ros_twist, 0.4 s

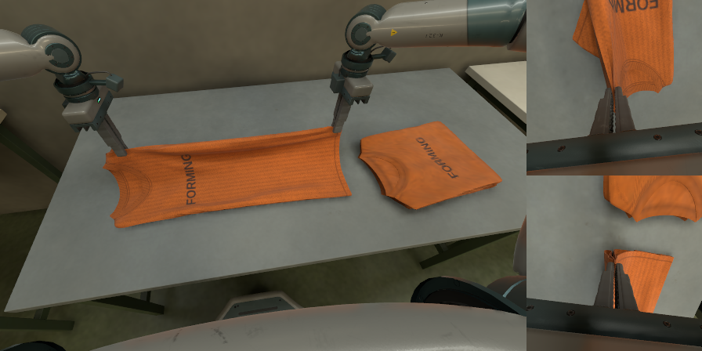R 593 -295 922, -8 0 -100, -100 -2 8, 4. L 586 317 923, -8 0 -100, -100 -1 8, 5. Base. Head -8 55. Camera 128 -10 1394, 56 -8 -82, -14 -99 0

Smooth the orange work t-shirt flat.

right_twist: {linear: {x: 0.081, y: 0.001, z: -0.061}, angular: {x: -0.01, y: 0.17, z: 0.00}}
right_gripper: {position: 0.003}
left_twist: {linear: {x: 0.082, y: 0.000, z: -0.062}, angular: {x: 0.01, y: 0.17, z: 0.00}}
left_gripper: {position: 0.002}
cmd_vel: {linear: {x: 0.000, y: 0.000}, angular: {z: 0.000}}
head: {pan: 0.00, tilt: 0.00}
